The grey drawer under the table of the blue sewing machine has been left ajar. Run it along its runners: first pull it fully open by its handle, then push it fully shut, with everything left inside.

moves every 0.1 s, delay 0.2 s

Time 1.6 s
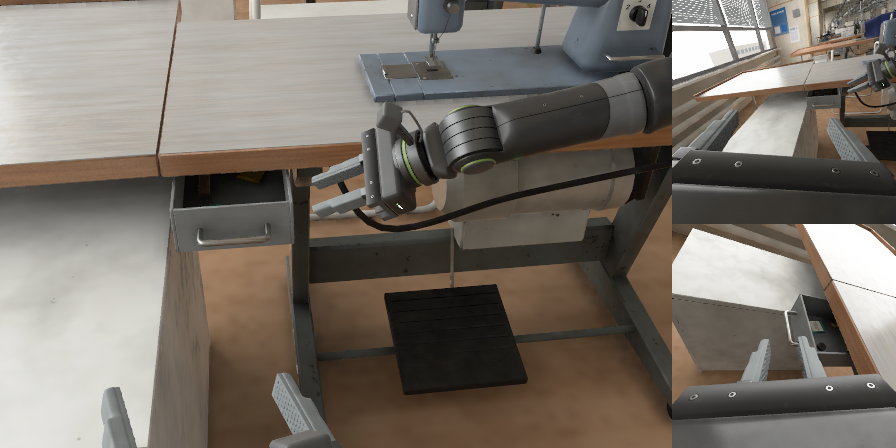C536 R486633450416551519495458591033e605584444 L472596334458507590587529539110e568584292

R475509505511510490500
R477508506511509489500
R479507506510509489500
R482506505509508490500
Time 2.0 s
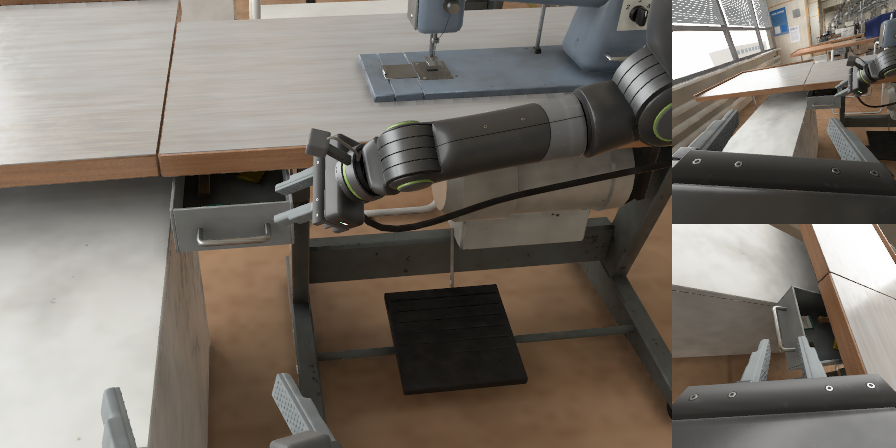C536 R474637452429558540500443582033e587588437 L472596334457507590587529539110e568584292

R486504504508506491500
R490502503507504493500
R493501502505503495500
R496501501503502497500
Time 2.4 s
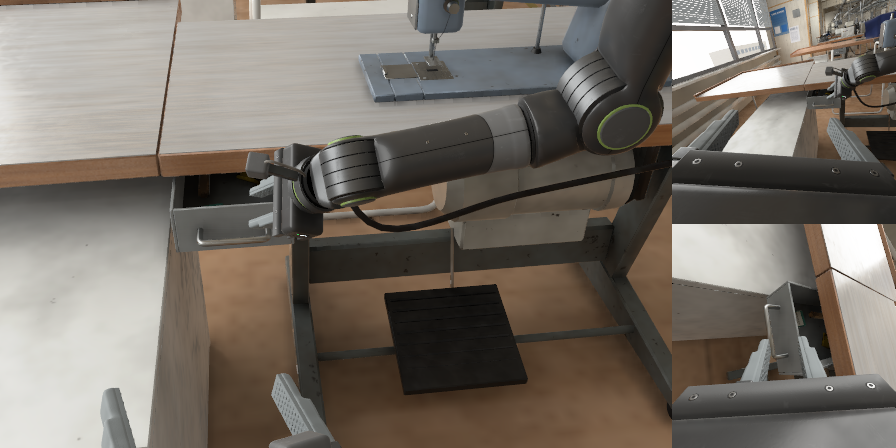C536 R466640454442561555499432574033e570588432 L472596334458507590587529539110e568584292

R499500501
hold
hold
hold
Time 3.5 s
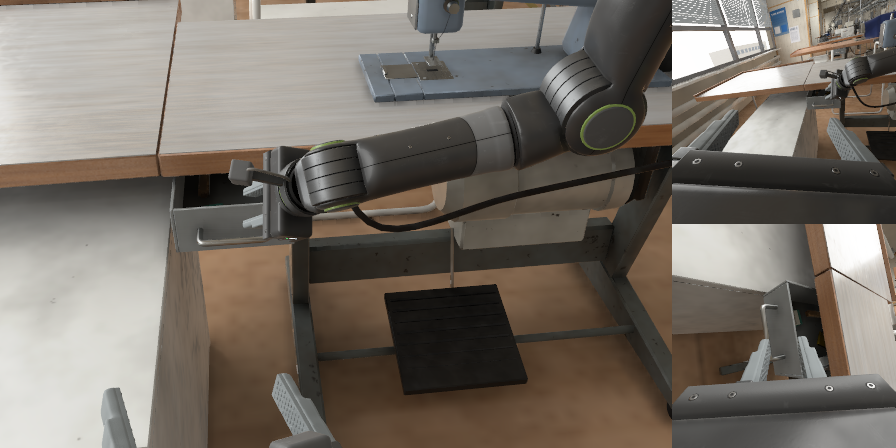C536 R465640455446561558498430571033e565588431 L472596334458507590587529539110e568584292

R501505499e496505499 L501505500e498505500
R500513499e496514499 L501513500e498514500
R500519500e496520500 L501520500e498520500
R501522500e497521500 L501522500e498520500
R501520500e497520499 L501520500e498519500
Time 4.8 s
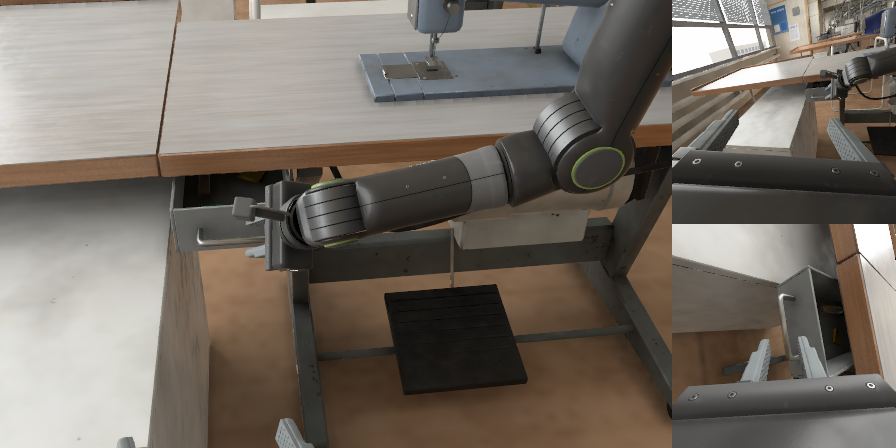C536 R465653455446560558498430571033e565600431 L472609334458507590587529539110e568596292

R487510513502498497500
R486513515502497497500
R488513513502498498500
R491510511501499498500
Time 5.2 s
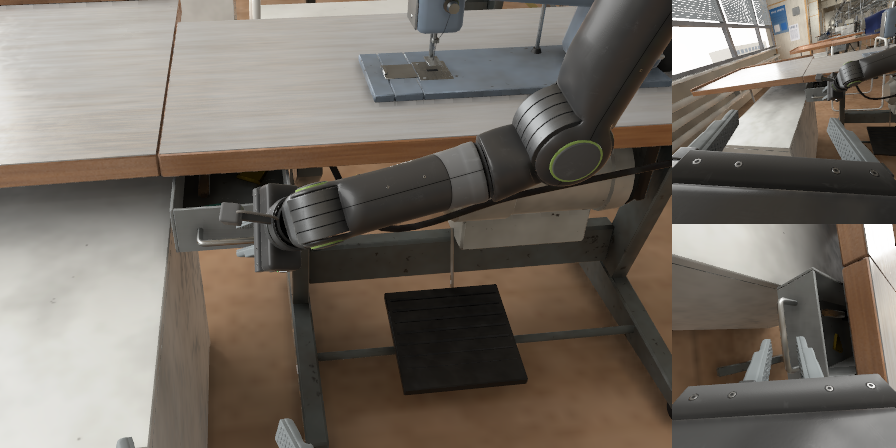C536 R459658460447561559493428569024e556598433 L472609334458507590587529539110e568596292

R495506507500499499500
R497503504
R499502502
hold
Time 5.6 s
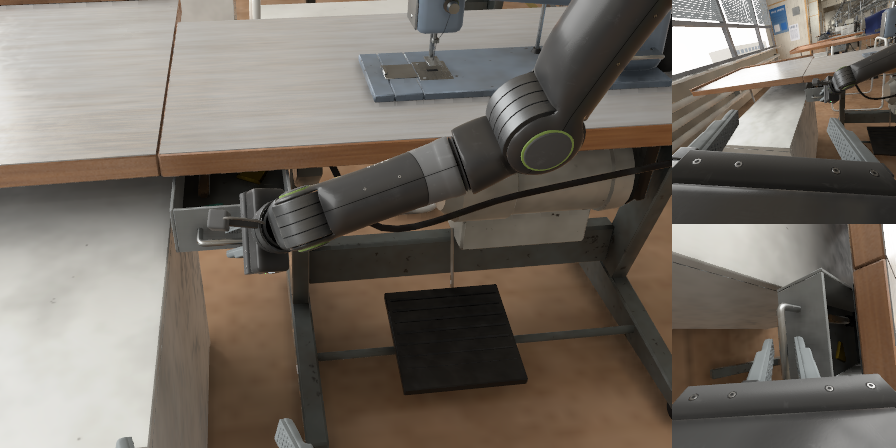C536 R456661463447561559491427568024e551596434 L472609334458507590587529539110e568596292

hold
R501498500500500500475
hold
hold
hold
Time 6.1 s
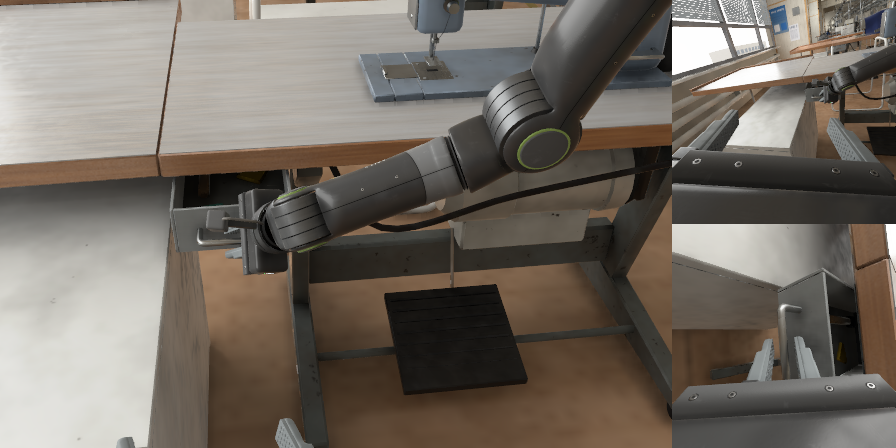C536 R455662464447561559491427568024e550596434 L472609334458507590587529539110e568596292

R501499499
hold
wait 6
R502498493
R503498486
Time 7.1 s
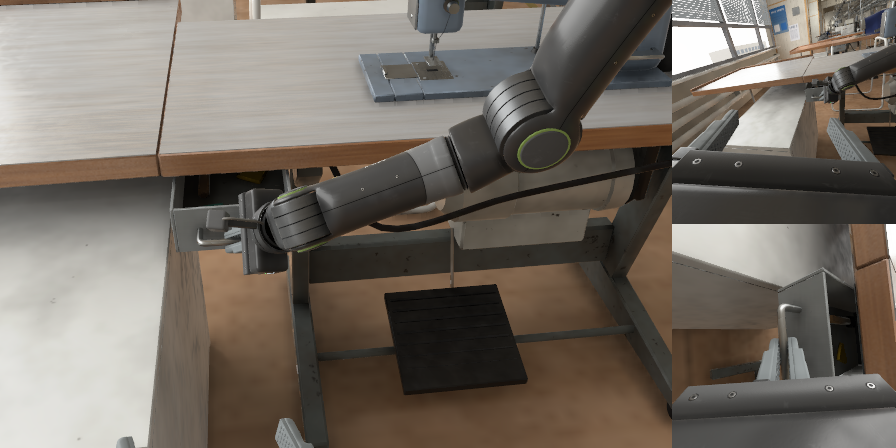C536 R455662464447561559491427568010e550596434 L472609334458507590587529539110e568596292

R504498477
R504498470
R505498466
R505498465
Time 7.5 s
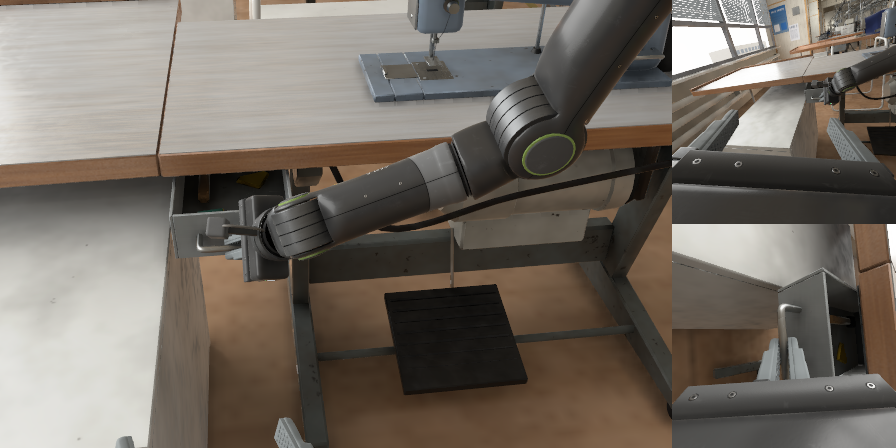C536 R456662458447561559491427568010e552597431 L472609334458507590587529539110e568596292

R505499464
R505499463
R504499464500500500500
R504499465
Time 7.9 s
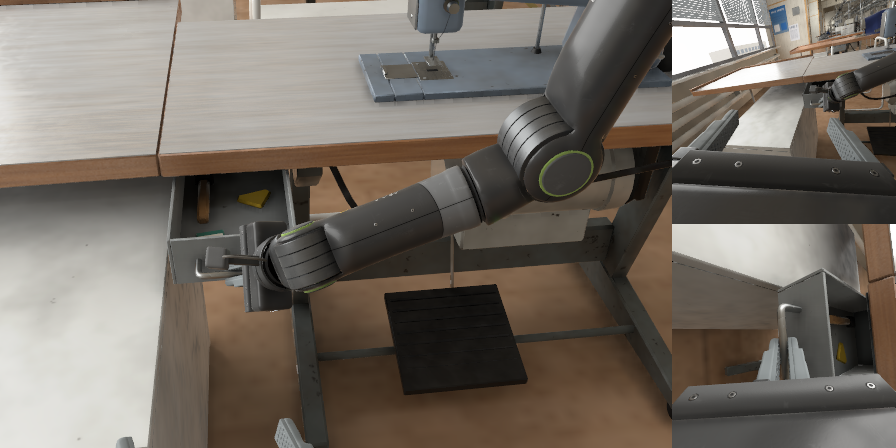C536 R458662443447561559491427568010e554598421 L472609334458507590587529539110e568596292

R504499466
R503499469
R503499476
R502499482
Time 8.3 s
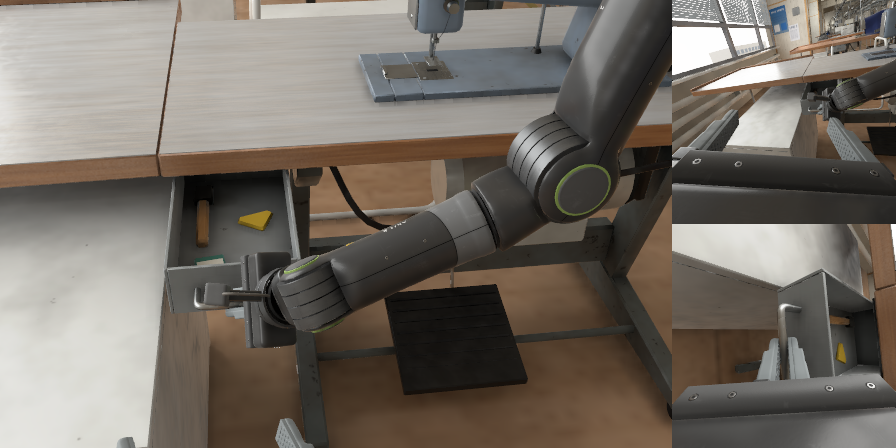C536 R460662428447561559491426567010e554597411 L472609334458507590587529539110e568596292

R501499487
R501499491
R500499494
R500499493
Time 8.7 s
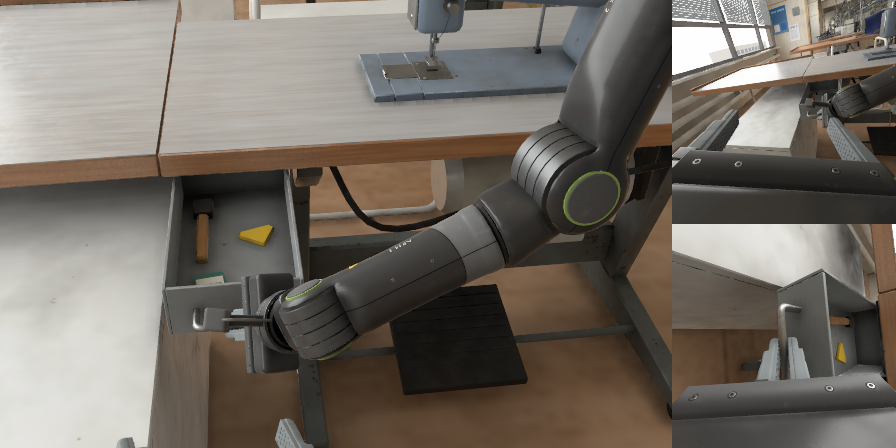C536 R461662419447561559491426567010e554596406 L472609334458507590587529539110e568596292

hold
hold
hold
R499499501
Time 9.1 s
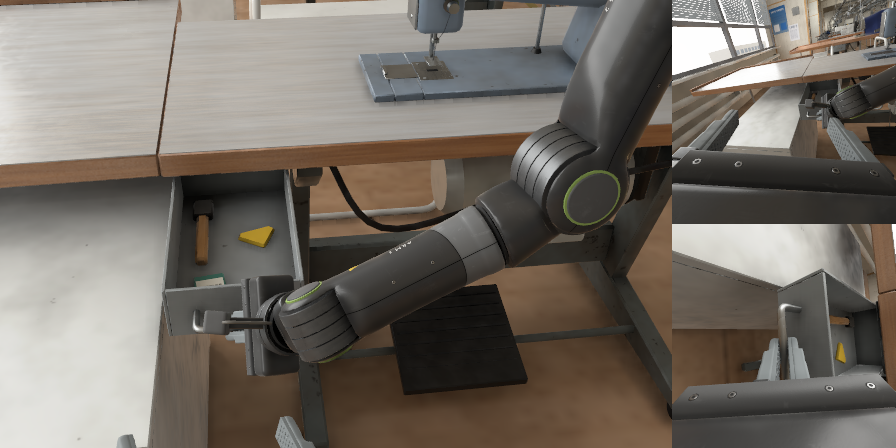C536 R461662419447561559491426567010e554596405 L472609335458507590587529539110e568596293

R498499509
R497499524 L501500500
R495499537
R494499547 L501499503
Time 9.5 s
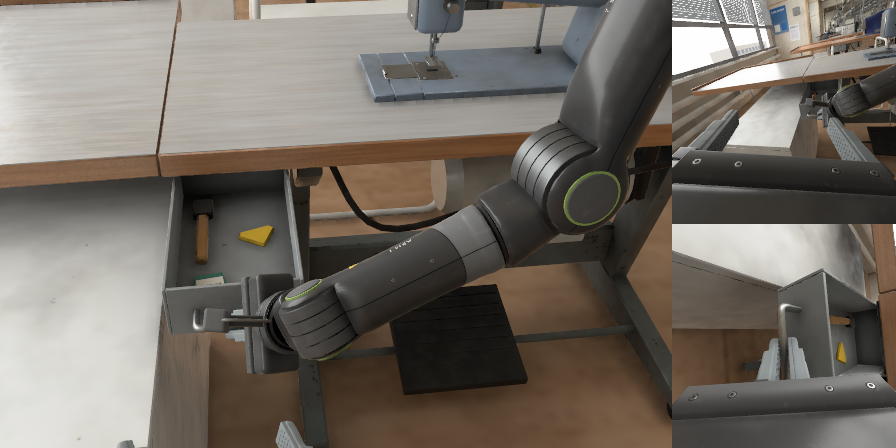C536 R461662420447561559491427567010e554597406 L472609333457507590587529539110e568596292

R493499550
R494499551 L500499501
R494499549 L500499500
R494499549
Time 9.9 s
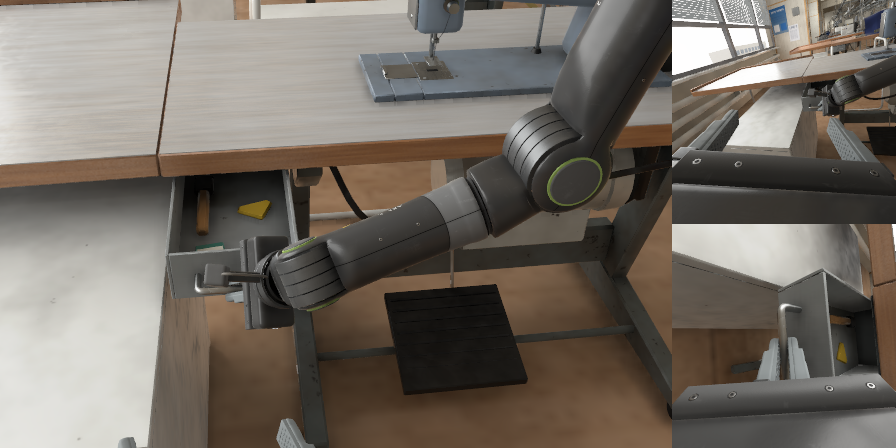C536 R459662440447562559491427568010e554598418 L472609334458507590587529539110e568596292

R494499548
R495499548
R495499547
R496498541
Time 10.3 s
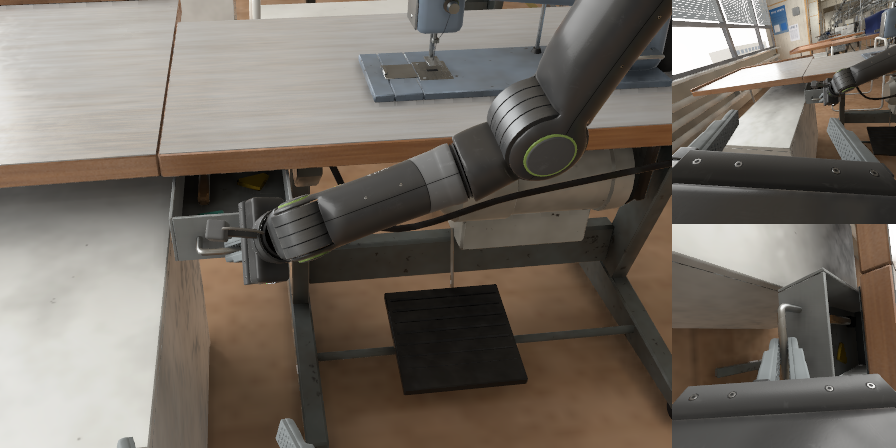C536 R456662461447562559491427568010e551596431 L472608334458507590587529539110e568596292

R497498533
R498498524
R499498516
R500498510
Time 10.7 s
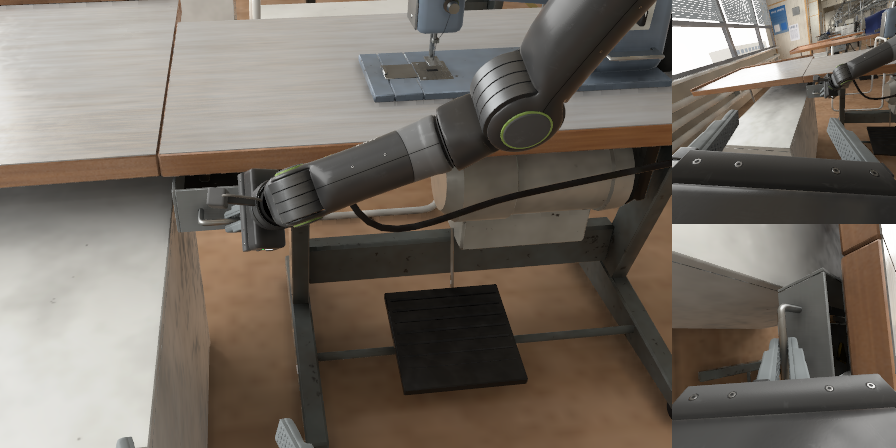C536 R453662478447562559491427568010e547593441 L472609334458507590587529539110e568596292

R500498508
R500498506
R500498505
R501498503
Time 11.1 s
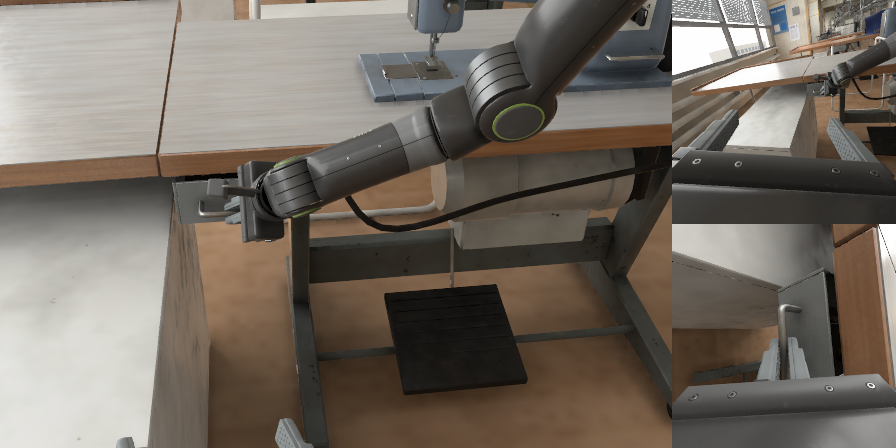C536 R453662482447561559491427568010e545591444 L472609334458507590587529539110e568596292

R501499502
R501499502
hold
hold
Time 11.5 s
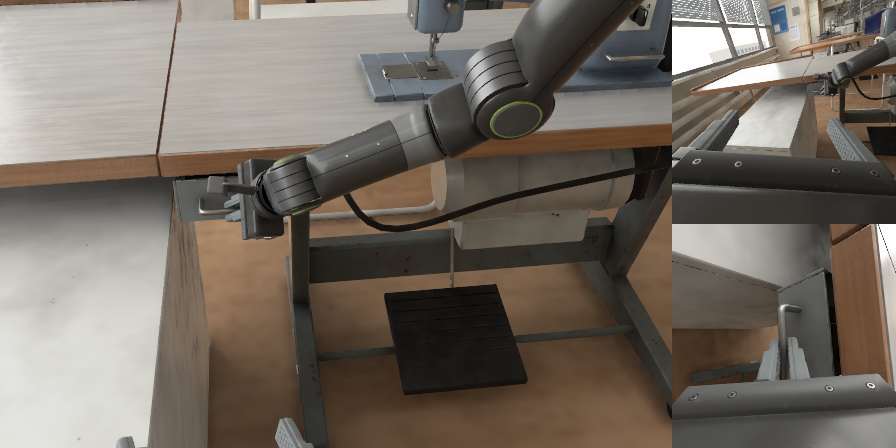C536 R453662483447561559491427568010e545591445 L472609334458507590587529539110e568596292

R501499501
R501499500500500500500
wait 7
R501499500500500500511
hold
hold
hold
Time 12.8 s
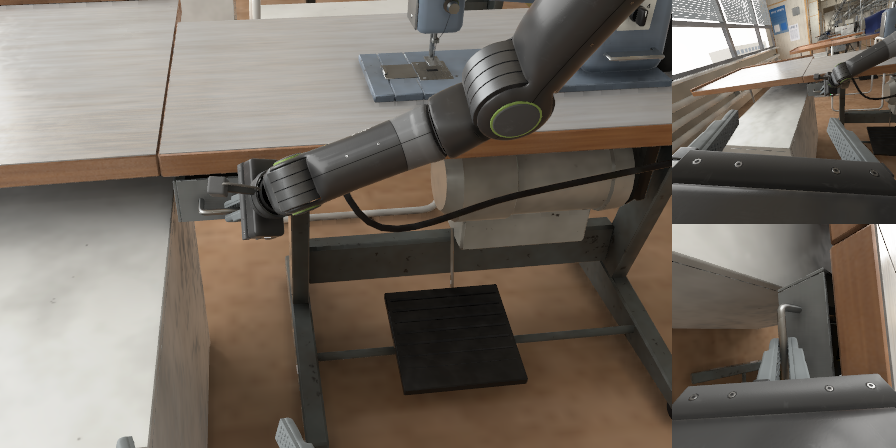C536 R453662483447561559491427568010e545591445 L472609334458507590587529539110e568596292

hold
R504495496
R507491492500501501509
R512487485
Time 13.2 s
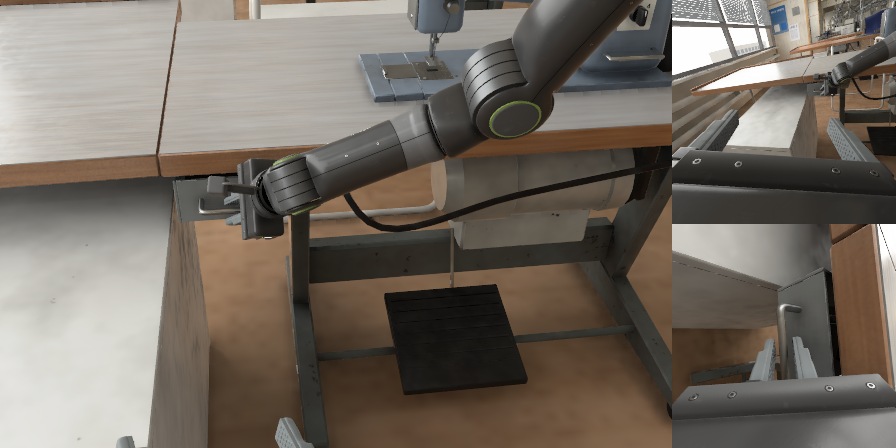C536 R453662484447561559491427568021e545591445 L472609334458507590587529539110e568596292

R517481476499501502540
R518482468498502502540
R515487463499502502536
R509492466
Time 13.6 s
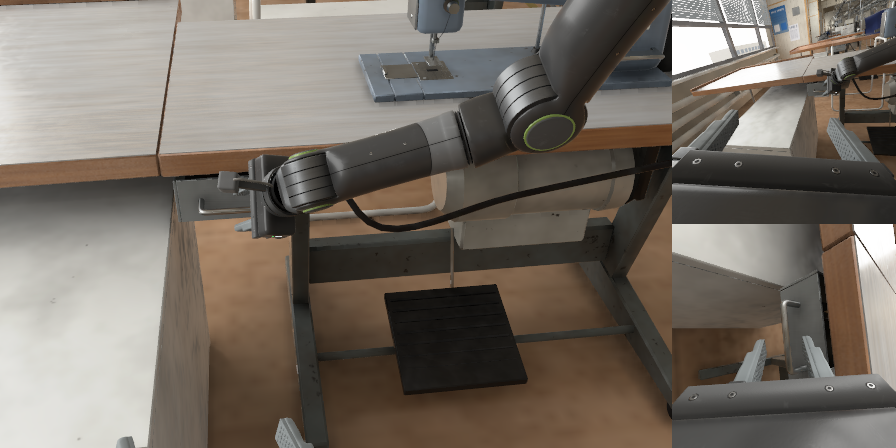C536 R459655476447561559493428569051e555595444 L472609334458507590587529539110e568596292

R506495473500501501500
R504497484499501501500
R502499494
hold
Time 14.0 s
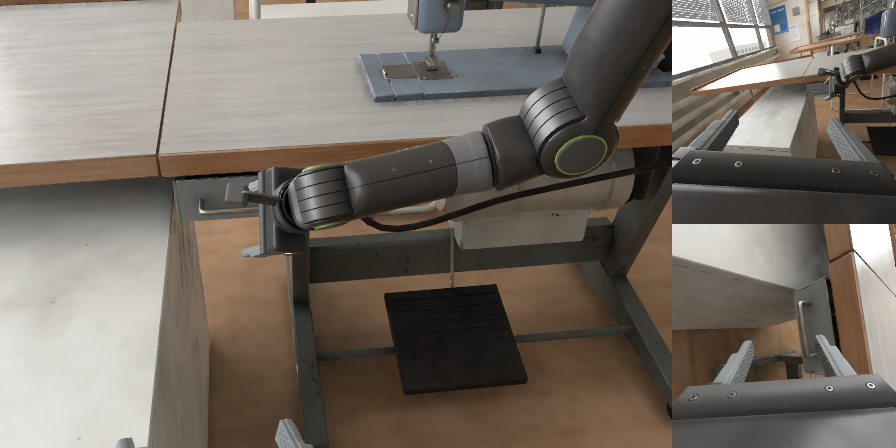C536 R462652462447561559496429570080e562599436 L472609334458507590587529539110e568596292

hold
hold
hold
hold
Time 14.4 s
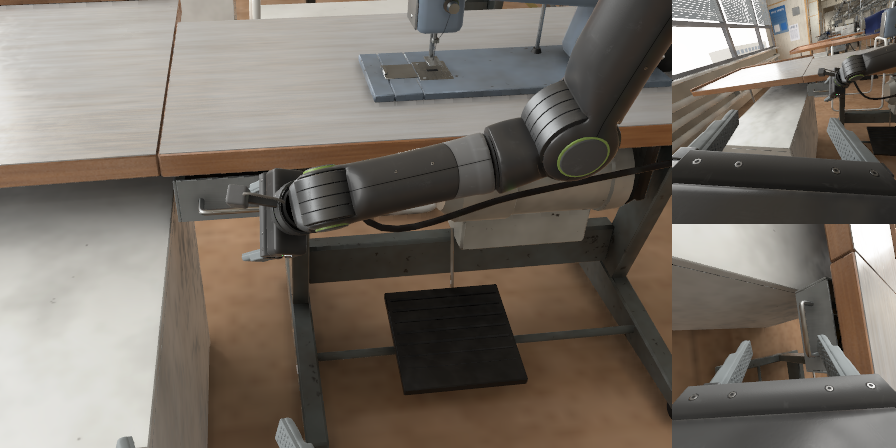C536 R462653462447561559496429570080e562599435 L472609334458507590587529539110e568596292

hold
hold
hold
hold
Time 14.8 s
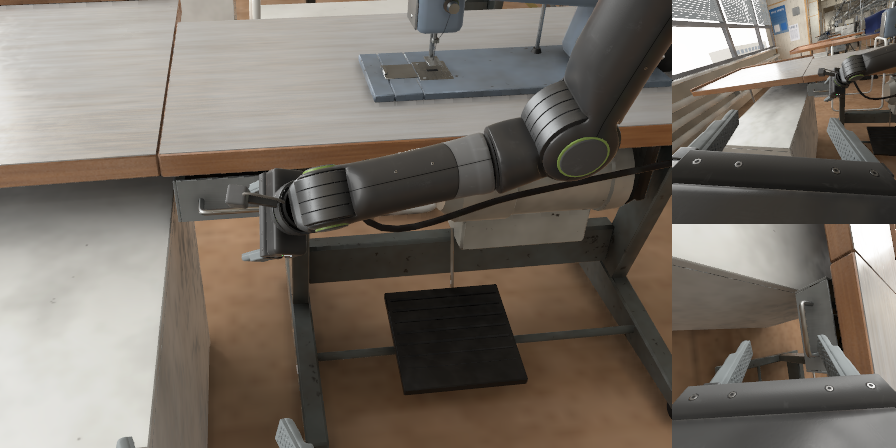C536 R462652461447561559496429570080e562599435 L472609334458507590587529539110e568596292

hold
hold
hold
hold
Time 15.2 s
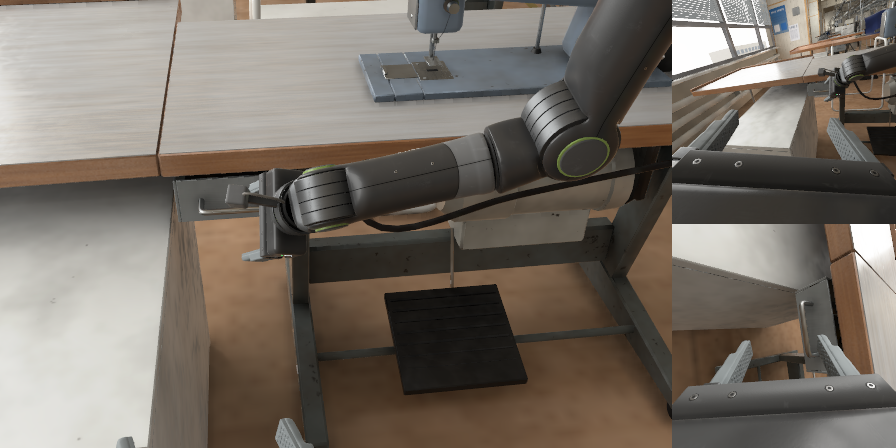C536 R462652461447561559496429570080e562599435 L472609334458507590587529539110e568596292

done
